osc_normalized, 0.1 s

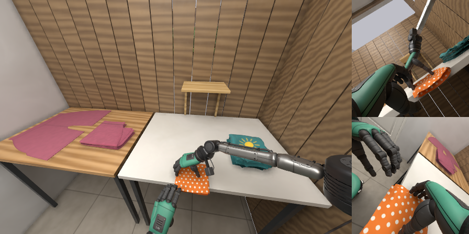R 479 20 819, -1 -1 -100, 3 100 -2, 91, tips 10 -12 123, 21 95 126, 4 95 126, -13 95 121, -28 95 107. L 362 55 826, 82 -21 -54, -52 14 -84, 62, tips 15 -8 125, 21 -85 125, 4 -85 125, -13 -86 122, -28 -88 109. Base. Camera 125 14 1370, 84 13 -52, 15 -99 -1

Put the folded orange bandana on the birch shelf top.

[0.002, -0.001, -0.009, 0.000, 0.000, 0.000, -0.91, 0.000, 0.000, 0.000, 0.000, 0.000, 0.000, 0.000, 0.000, 0.000, 0.000, 0.000, 0.000, 0.000, 0.000, 0.000, 0.000, 0.000, 0.000, 0.000, 0.000, 0.000, -0.29, 0.000, 0.000, 0.000, 0.000, 0.000, 0.000, 0.000, 0.000, 0.000, 0.000, 0.000, 0.000, 0.000, 0.000, 0.000, 0.000, 0.000, 0.000]
